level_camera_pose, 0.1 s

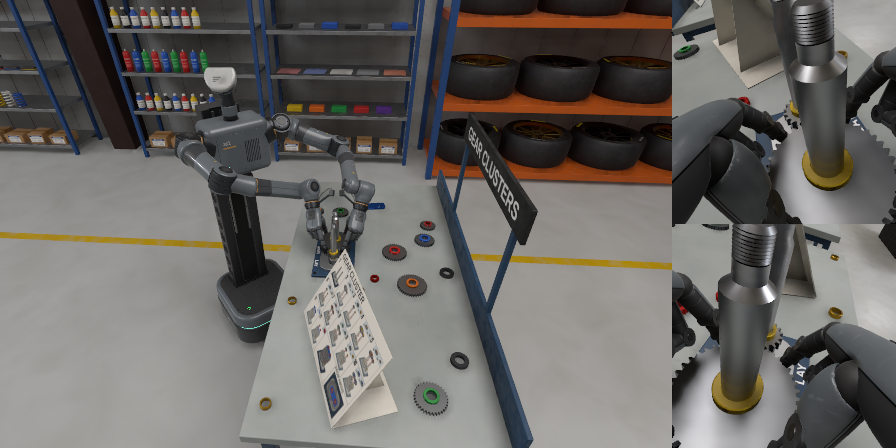R -49 953 1228, 36 93 -3, -21 5 -98, 54, tips 9 -1 123, 28 96 126, 6 44 64, -13 42 57. L 37 953 1222, -37 93 3, -5 -5 100, 57, tips 10 2 123, 28 -98 125, 6 -45 64, -14 -42 56. Base. Camera 1881, 0 58 81, 100 0 0
R488738557536593497479505402054t500500500i500500500m500500500r500500500 L509738555463593503495495600057t500500500i500500500m500500500r500500500 B500500500

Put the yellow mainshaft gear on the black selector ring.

R489738557537593497481505402040t504509501i499491501r500499500 L507739555462592504497494600042t503490502i499510502
